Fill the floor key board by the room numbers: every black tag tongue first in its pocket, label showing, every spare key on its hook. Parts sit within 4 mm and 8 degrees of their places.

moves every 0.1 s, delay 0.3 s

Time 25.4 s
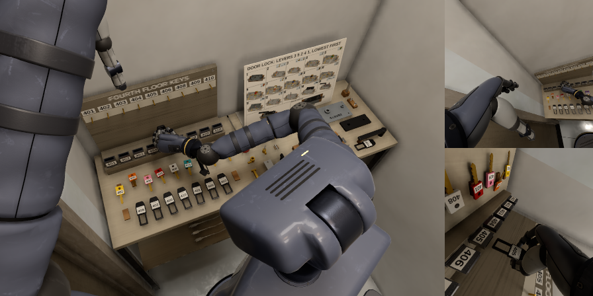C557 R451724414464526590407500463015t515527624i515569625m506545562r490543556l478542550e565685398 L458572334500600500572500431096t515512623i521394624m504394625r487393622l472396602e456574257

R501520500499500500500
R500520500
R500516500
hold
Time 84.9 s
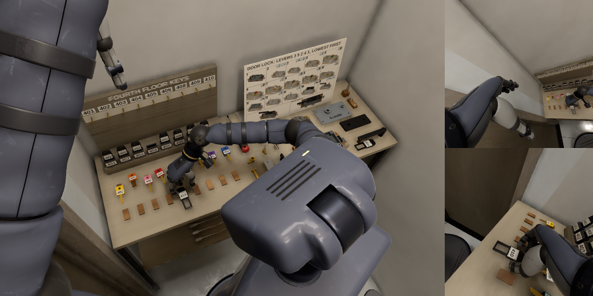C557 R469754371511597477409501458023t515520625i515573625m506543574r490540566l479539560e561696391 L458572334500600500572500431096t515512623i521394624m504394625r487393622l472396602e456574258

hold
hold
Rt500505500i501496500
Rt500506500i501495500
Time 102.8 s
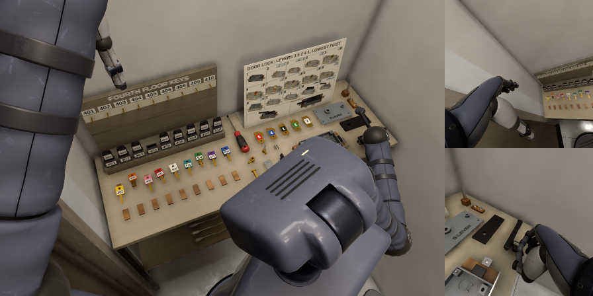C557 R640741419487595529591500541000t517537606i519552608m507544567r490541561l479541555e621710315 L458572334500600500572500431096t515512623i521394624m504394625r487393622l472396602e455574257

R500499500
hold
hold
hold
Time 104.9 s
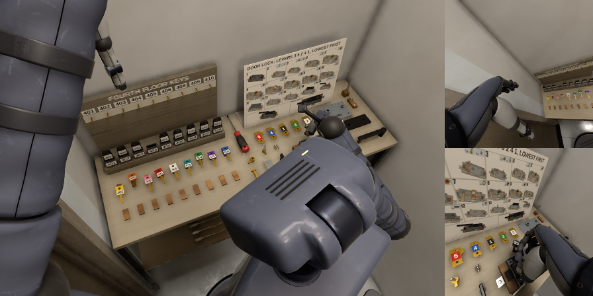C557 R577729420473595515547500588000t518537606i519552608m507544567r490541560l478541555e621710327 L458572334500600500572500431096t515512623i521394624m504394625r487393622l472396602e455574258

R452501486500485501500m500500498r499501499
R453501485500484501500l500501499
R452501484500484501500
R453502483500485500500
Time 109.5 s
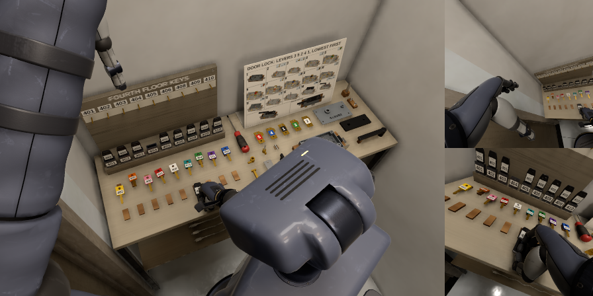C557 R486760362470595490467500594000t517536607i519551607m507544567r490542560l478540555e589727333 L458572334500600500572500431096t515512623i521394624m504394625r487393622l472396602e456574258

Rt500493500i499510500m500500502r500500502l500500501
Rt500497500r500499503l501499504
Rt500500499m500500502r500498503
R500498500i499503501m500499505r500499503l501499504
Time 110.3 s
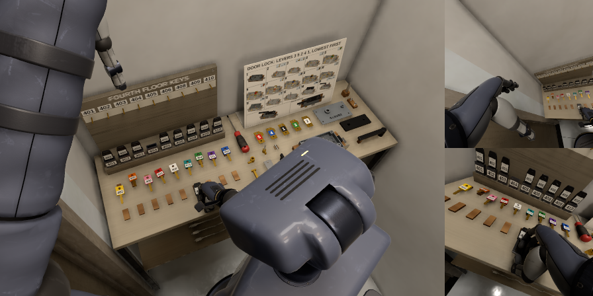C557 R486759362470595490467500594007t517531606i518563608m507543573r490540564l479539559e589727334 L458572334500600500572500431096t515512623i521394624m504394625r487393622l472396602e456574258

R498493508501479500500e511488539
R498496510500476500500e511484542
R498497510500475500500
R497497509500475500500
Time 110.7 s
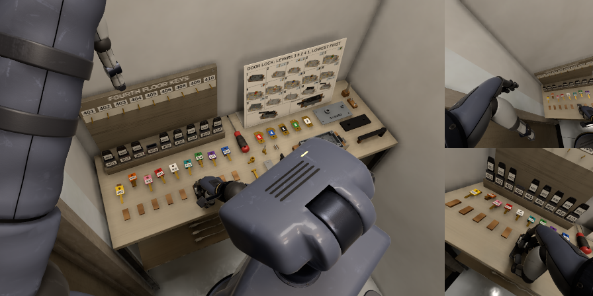C557 R486753364474595486449499586007t517531606i518563608m507543574r490540566l478539560e591724345 L458572334500600500572500431096t515512623i521394624m504394625r487393622l472396602e455574257

R497497508501475499500
R497497509501475499500
R498497509500475500500
R498497509500475500500
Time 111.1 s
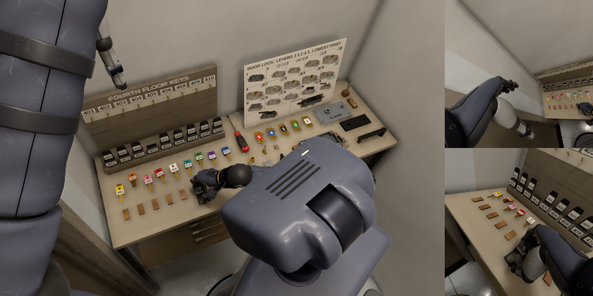C557 R485752367482596478421499562007t517531606i518563608m507543574r490540566l478539560e594716362 L458572334500600500572500431096t515512623i521394624m504394625r487393622l472396602e455574257

R498497509500475500500
R497497509500475500500
R497497509501475500500
R497497508501475500500
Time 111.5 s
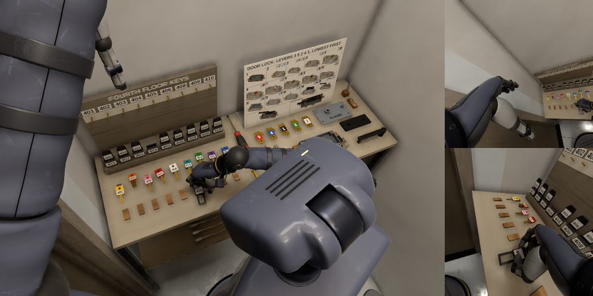C557 R484751371491596474404499529007t517531606i518563608m507543574r490540566l478539560e592706377 L458572334500600500572500431096t515512623i521394624m504394625r487393622l472396602e455574257

R497497508500475499500
R497497508500475499500
R498497506500479500500
R498498505500483500500
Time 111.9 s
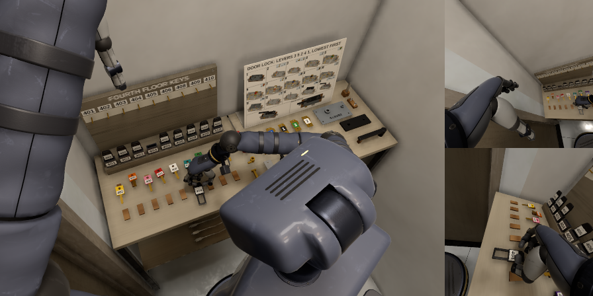C557 R484750375502597474400500492007t517531606i518563608m507543574r490540566l478539560e586701385 L458572334500600500572500431096t515512623i521394624m504394625r487393622l472396602e455574257

R499499503501488500500
R499499502501492500500
R500499501
hold
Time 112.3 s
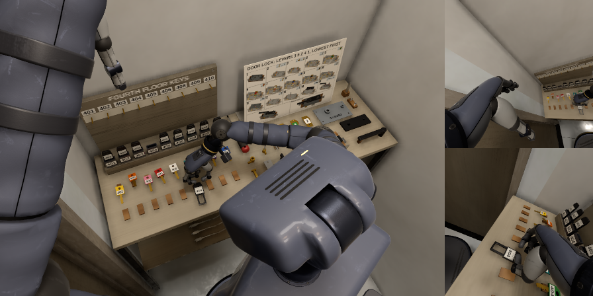C557 R483749377509597476406500467007t517531606i518563608m507543574r490540566l478539560e579699388 L458572334500600500572500431096t515512623i521394624m504394625r487393622l472396602e455574258

hold
hold
hold
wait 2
Rt501499502i500501502
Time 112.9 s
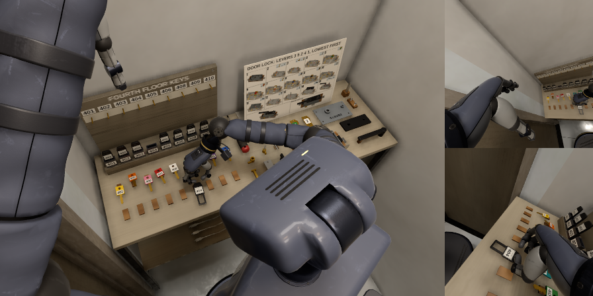C557 R483748378509597476407500464007t517531606i518563608m507543574r490540566l478539560e578699388 L458572334500600500572500431096t515512623i521394624m504394625r487393622l472396602e455574258

Rt501493509i498509511
Rt501481517i497525517
Rt499465516i498534513
Rt498465508i500528505
Rt498476500i501515499
Rt498489498i501508498
Ri500504499
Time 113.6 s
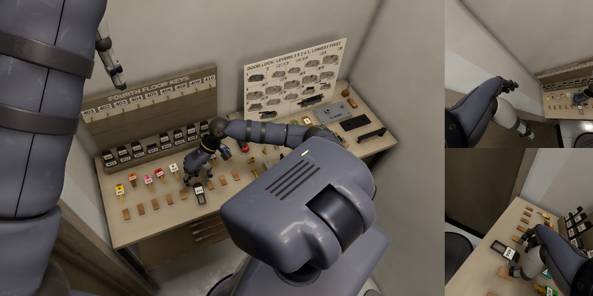C557 R483748378509597476407500464048t518505625i515594626m507543574r490540566l478539560e578699388 L458572334500600500572500431096t515512623i521394624m504394625r487393622l472396602e455574258

hold
hold
Rt500508501i500490501
Rt500516502i500483502
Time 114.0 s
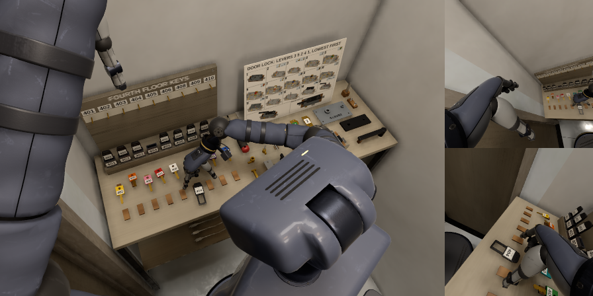C557 R483748378509597476407500464071t515488623i515604624m507543574r490540566l478539560e578699388 L458572334500600500572500431096t515512623i521394624m504394625r487393622l472396602e455574258

Rt500515501i500484501
Rt500512500i500487500
Rt500510500i500489500
Rt500512500i500488500
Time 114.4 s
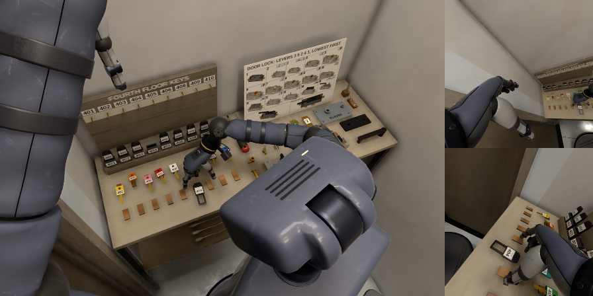C557 R483748378509597476407500464054t515499625i515592626m507543574r490540566l478539560e578699388 L458572334500600500572500431096t515512623i521394624m504394625r487393622l472396602e455574258

Rt500512500i500490500
Rt500510500i500495500
Rt500499500i500498500
Rt500503499i500493499m500500498r500500498l501500498
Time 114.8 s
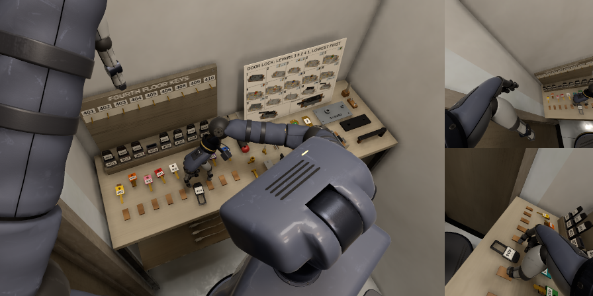C557 R483748378509597476407500464033t515513625i515578626m507543574r490540566l478539560e578699388 L458572334500600500572500431096t515512623i521394624m504394625r487393622l472396602e455574258

Rt500499500i500499500m500500501r500500501l501500500
Rt500506499i500496499m499500500r500500499l500500499
Rt500502500i500503500m499500501r500500501l500500501
hold
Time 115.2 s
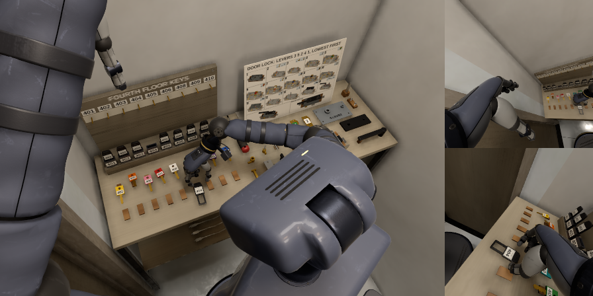C557 R483748378509597476407500464024t515518624i515571625m507543573r490540565l479539559e578699388 L458572334500600500572500431096t515512623i521394624m504394625r487393622l472396602e455574258

R500503499500501500500
R499509497500504500500
R498514495500506500500
R498517495500506500500
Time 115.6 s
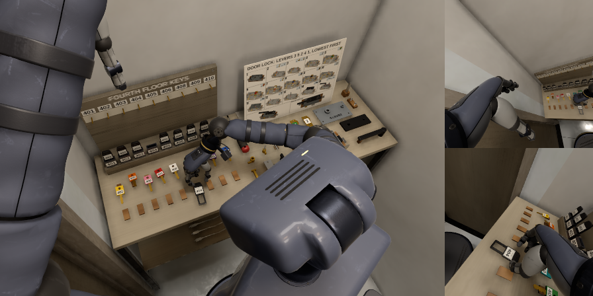C557 R483749378509597476407500464022t516521624i516573625m506543574r490540566l479539559e578699388 L458572334500600500572500431096t515512623i521394624m504394625r487393622l472396602e455574258

R499517497500505500500
R500515499
R500510500
R500504500
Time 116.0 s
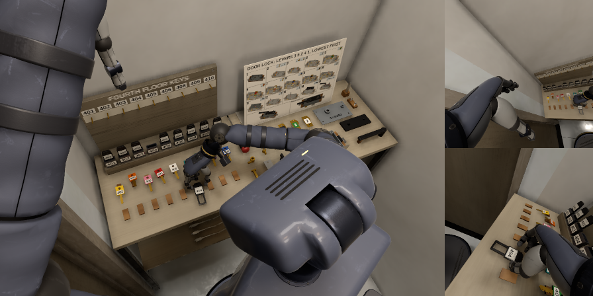C557 R482755376508597475404500471023t516521624i516573625m506543574r490540566l479539559e579702385 L458572334500600500572500431096t515512623i521394624m504394625r487393622l472396602e455574258

hold
hold
Rt499504500i499497500
hold
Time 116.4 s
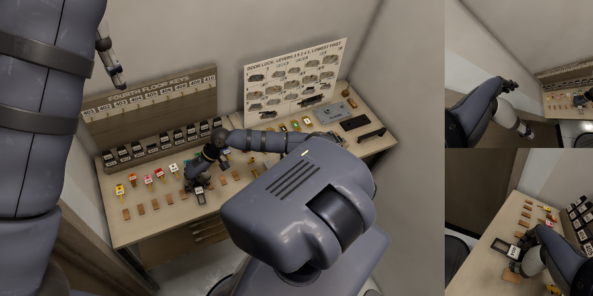C557 R482758376507597475404500473023t516521624i516573625m506543574r490540566l479539559e579703385 L458572334500600500572500431096t515512623i521394624m504394625r487393622l472396602e455574258

Rt500504500i500496500
Rt500504500i500496500
Rt500504500i500496500
Rt500501500i500498500
Rt501506499i501493499m500501499r500500499l500500499
Rt501512497i502488497m501500497r500500497l501500497
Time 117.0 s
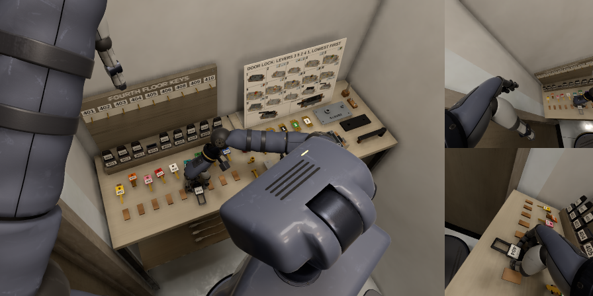C557 R482758376507597475404500473017t515525625i515571625m506543574r490540566l479539559e579703385 L458572334500600500572500431096t515512623i521394624m504394625r487393622l472396602e455574258

R500498500t501513496i501487496
R500488500t501515496i501486496m500500497r500500497
R498477501502500501500m500500497r500500497l501500498
R491473504509500503500m500500497l500500498
R483475508516499506500m500500497r500500497l500500498
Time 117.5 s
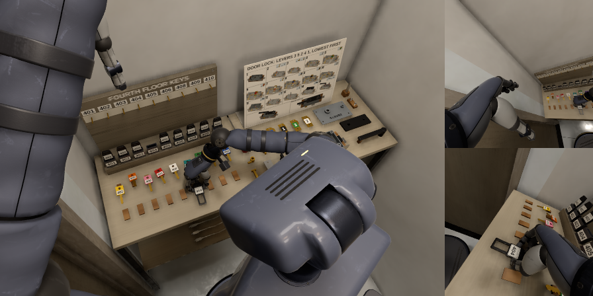C557 R482756376507597475404500473015t515526624i515569625m507543570r490540563l479539557e579702385 L458572334500600500572500431096t515512623i521394624m504394625r487393622l472396602e455574258

R478478511521499508500m500500497r500501497l500500498
R476481512523499508500
R476482513524499508500m500500497r500501498l500501498
R476483513524498509500
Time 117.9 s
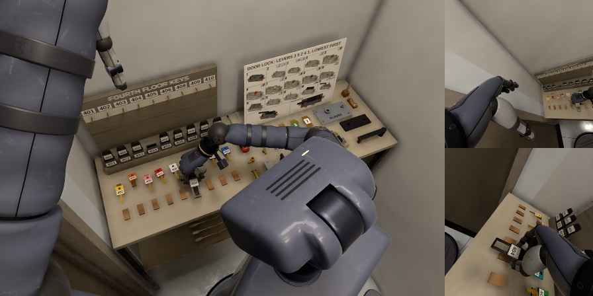C557 R476746380500600496404499472015t515526624i515569625m506543567r490540559l479539554e577700388 L458572334500600500572500431096t515512623i521394624m504394625r487393622l472396602e455574258

R476483513524498509500
R476483512524499509500m500501499r500501499l500501499
R476483513524499509500
R476484513524499509500
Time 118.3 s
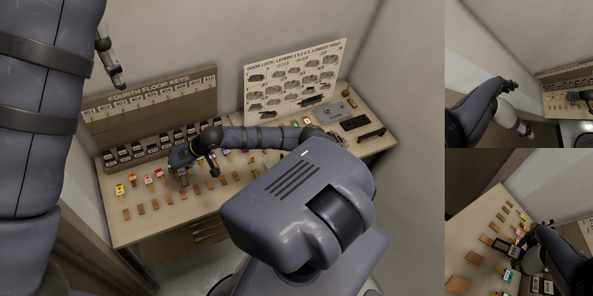C557 R465738387488594531405498469015t515526624i515569625m507543564r490541558l479540552e572700388 L458572334500600500572500431096t515512623i521394624m504394625r487393622l472396602e455574258

R476485514525499508500m500501499r499501499l500501499
R476486514525499508500
R475485514524499509500
R476486515524499509500
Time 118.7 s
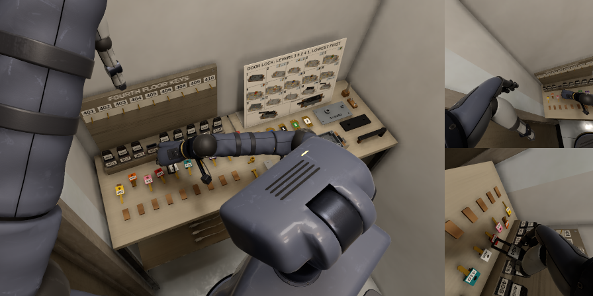C557 R454730394477575562406498467015t515526624i515569625m507544563r490542557l478541551e566703386 L458572334500600500572500431096t515512623i521394624m504394625r487393622l472396602e455574258

R478491519524499508500
R480496522523499508500
R485500521518499507500
R491503517513499505500
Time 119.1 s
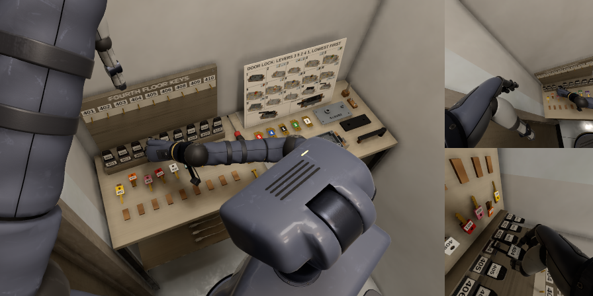C557 R444724402469546583406499465016t515526624i515569625m506545562r490542556l478542551e560706382 L458572334500600500572500431096t515512623i521394624m504394625r487393622l472396602e455574258

R497503511507499502500
hold
hold
hold
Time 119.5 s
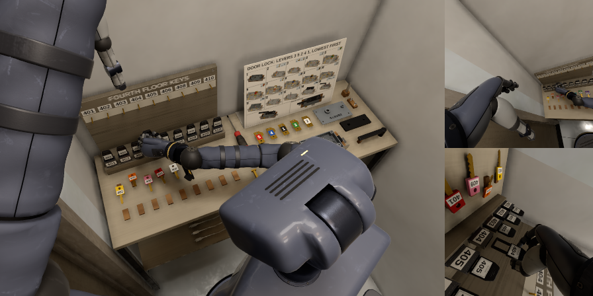C557 R439724410465527590407500464016t515526624i515569625m506545562r490542556l478542551e558709379 L458572334500600500572500431096t515512623i521394624m504394625r487393622l472396602e455574258

R500506499
R500513499
R500518500
R501519500
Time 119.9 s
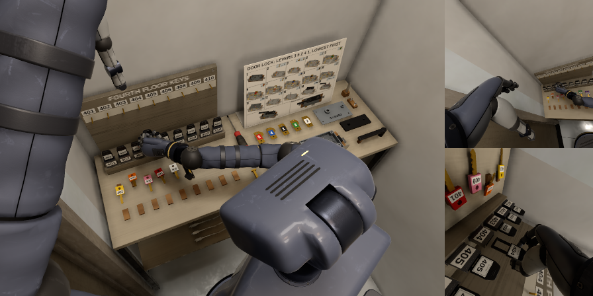C557 R439724410465526590407500464016t515526624i515569625m506545562r490542556l478542551e558709379 L458572334500600500572500431096t515512623i521394624m504394625r487393622l472396602e455574258

R501520500
R500518500t500514496r500501500
R500511500500499500500
hold
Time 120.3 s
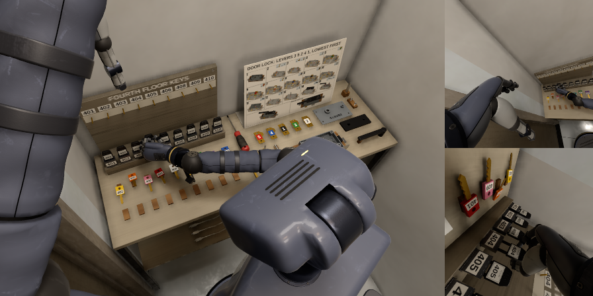C557 R439732410465526590407500464016t515526624i515569625m506545562r490542556l478542551e558713375 L458572334500600500572500431096t515512623i521394624m504394625r487393622l472396602e455574258

R500500500
hold
Rt500511498i502490498
Rt500504499i501496499
Rt500499500i500501500
Rt500498500i499502500
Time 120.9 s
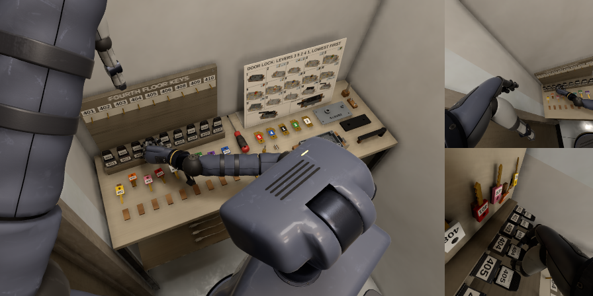C557 R439735410464526590407500463016t514526624i515569625m506545562r490543556l478542551e558713374 L458572334500600500572500431096t515512623i521394624m504394625r487393622l472396602e455574258

Rt500498500i499502500
Ri500501500
R501500498
R504499490t501498500m500499504r500499502l500499501
R508498482498500500500t501497500m500499506r500498506l501498505
R513499479492500497500i501501500r500499504l500499504
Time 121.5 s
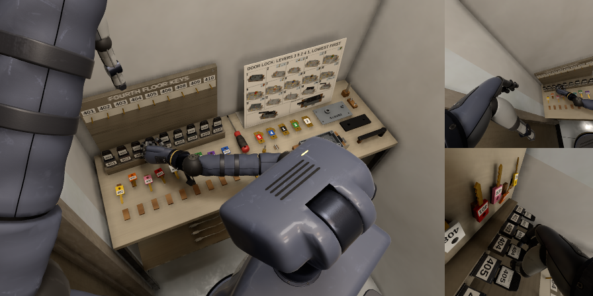C557 R439735410464526590407500463020t514524624i514572625m506545562r490543556l478542551e558714374 L458572334500600500572500431096t515512623i521394624m504394625r487393622l472396602e455574258

R516501480486500494500m500500506r501497504l501498504
R516503484481499492500m500500506r500498504l501498503
R516505489478499490500l501499503
R515507493477499489500m500500503r500500502
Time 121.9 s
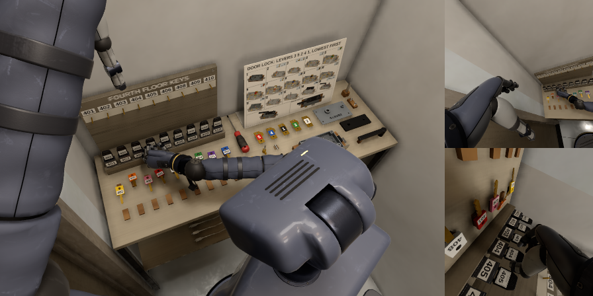C557 R443735403465534587407500463022t515521624i515572625m506544568r490541561l478540555e562713375 L458572334500600500572500431096t515512623i521394624m504394625r487393622l472396602e455574258

R514507496477499489500r500501502l500500501
R514508499477499490500l500500501e503476523
R514509501477499490500l500500501e503476521
R514510502477499490500
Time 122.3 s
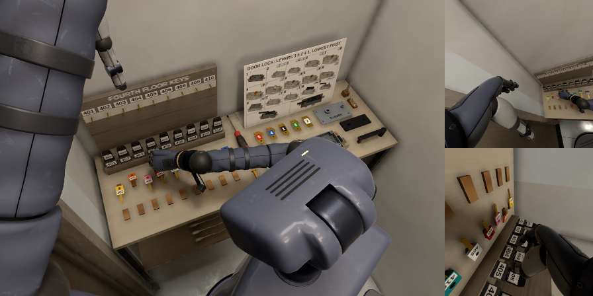C557 R450739397471564571408501461022t515521624i515573625m506544574r490539564l479539558e565705384 L458572334500600500572500431096t515512623i521394624m504394625r487393622l472396602e455574258

R514510502476499490500
R513510502477499490500
R512509502479499490500
R509507501483499493500
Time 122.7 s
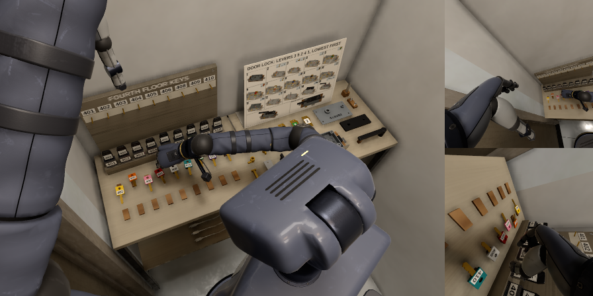C557 R457744396481587545408500460022t515521624i515573625m506544574r490540566l478539559e566696391 L458572334500600500572500431096t515512623i521394624m504394625r487393622l472396602e455574258

R506505500488500495500
hold
hold
hold
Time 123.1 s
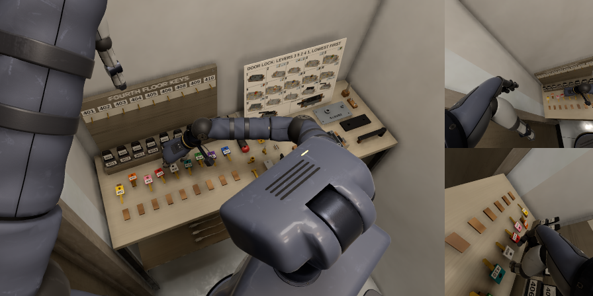C557 R462748396491598519409500458022t515521624i515573625m506544574r490540566l478539559e565693393 L458572334500600500572500431096t515512623i521394624m504394625r487393622l472396602e455574258

hold
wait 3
R494511500
R489521500
R491523499
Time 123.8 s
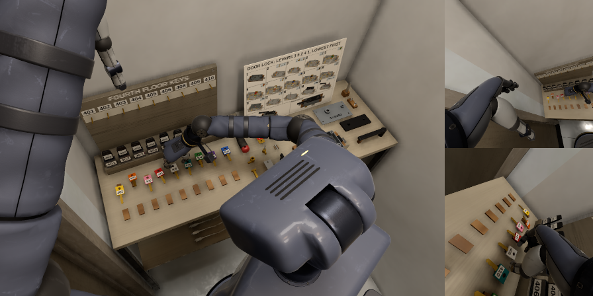C557 R462748396493598516409500459022t515521624i515573625m506544574r490540566l478539559e565693393 L458572334500600500572500431096t515512623i521394624m504394625r487393622l472396602e455574258

R496518500500499500500
R499510500
hold
R501500500
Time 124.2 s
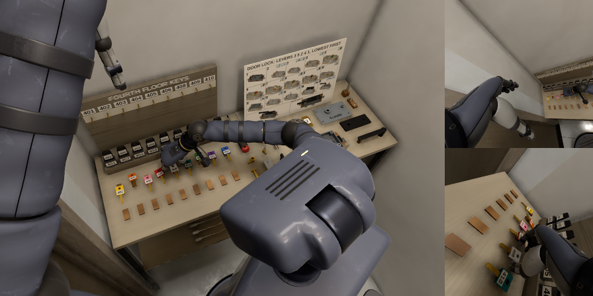C557 R459757396493598516409500458022t515521624i515573625m506544574r490540566l478539559e561697391 L457572334500600500572500431096t515512623i521394624m504394625r487393622l472396602e456574258

hold
Rt500503500i499497500
Rt500504500
hold
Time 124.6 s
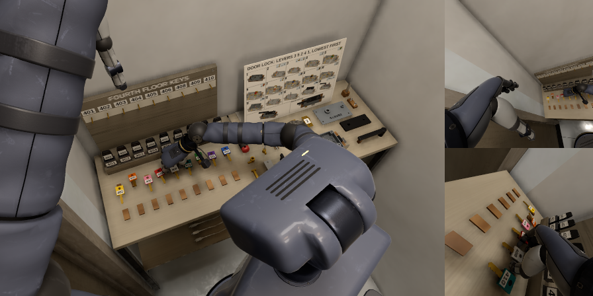C557 R459758396493598516409500458022t515521624i515573625m506544574r490540566l478539559e560697391 L458572334500600500572500431096t515512623i521394624m504394625r487393622l472396602e455574258

Rt500503500i500496500
Rt500503500
Ri500496500
Rt500503500i500496500
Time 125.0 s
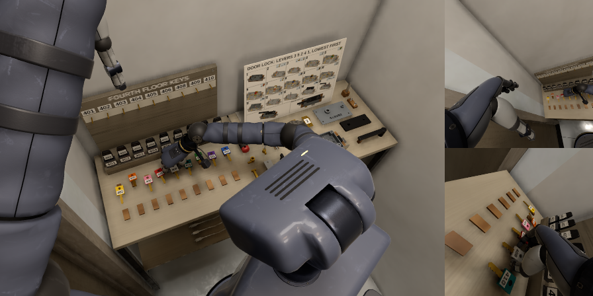C557 R459758396493598516409500458017t515525624i515570625m507544574r490540566l478539559e560697391 L458572334500600500572500431096t515512623i521394624m504394625r487393622l472396602e455574258

Rt500498500i500496500
Rt500502500i501497500
Rt500506499i501495499m500500497r500500497l501501498
R500498500t501508499
R500487501t501509498i501494498m500500497r500500497l501501497
R501475502502501501500i501493498m500500497r500500497
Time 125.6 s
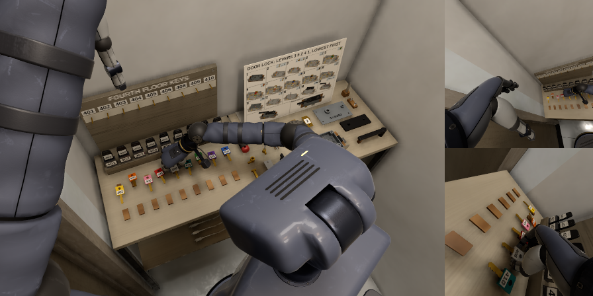C557 R459758396493598516409500458015t515525624i515566625m507544574r490540566l478539559e560697391 L458572334500600500572500431096t515512623i521394624m504394625r487393622l472396602e455574258

R505469506509501504500m500500497l500500498
R510468510516501507500t500507499m500500497r500500497l500500498
R513468514521500509500m500500497r500500497l500500498
R514470515523500510500
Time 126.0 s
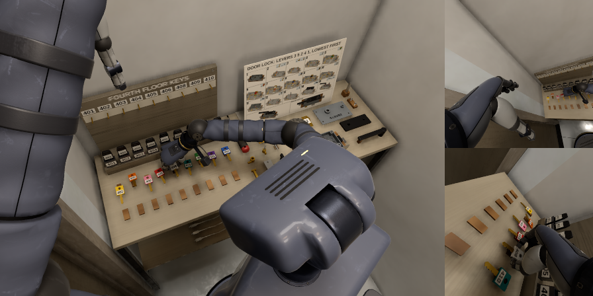C557 R459751397491598519409500459012t515528624i516566625m507544570r490540562l479540556e564694393 L458572334500600500572500431096t515512623i521394624m504394625r487393622l472396602e455574258

R513471515524501511500m500500497r500501498l500501498
R513472515524501511500
R512472516525501511500
R513473517525501510500t501507498r500501499
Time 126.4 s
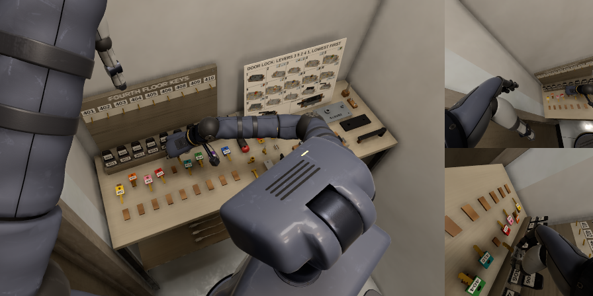C557 R464737404479585548409501459013t515527624i516566625m507544566r490540559l479540554e576691394 L458572334500600500572500431096t515512623i521394624m504394625r487393622l472396602e455574258

R513473517524501510500
R513472518524501511500
R512473518525501511500
R511474518525501511500
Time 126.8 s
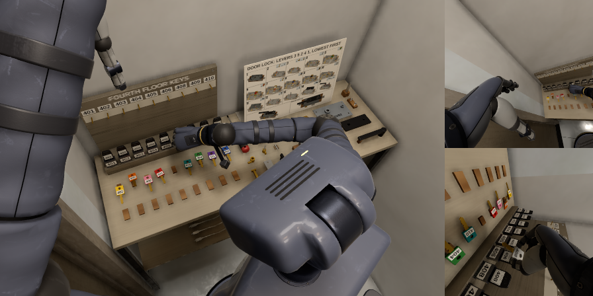C557 R469724412469559575408501461013t515528624i516566625m507544565r490541558l478541552e586692391 L458572334500600500572500431096t515512623i521394624m504394625r487393622l472396602e455574258

R508476521525501510500
R503480525523501510500
R498487524519501508500
R495494521513501505500
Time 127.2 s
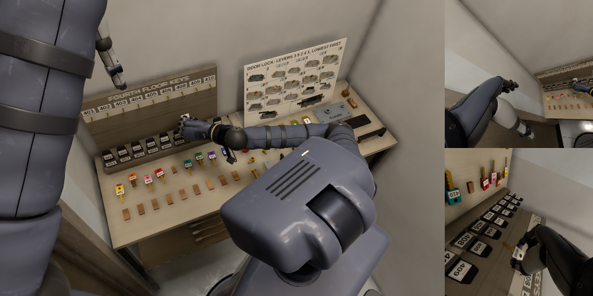C557 R474711420463523590407500462013t515528624i515566625m507544565r490542557l478541552e594696385 L458572334500600500572500431096t515512623i521394624m504394625r487393622l472396602e455574258

R495498512507500503500
R498500504
hold
hold
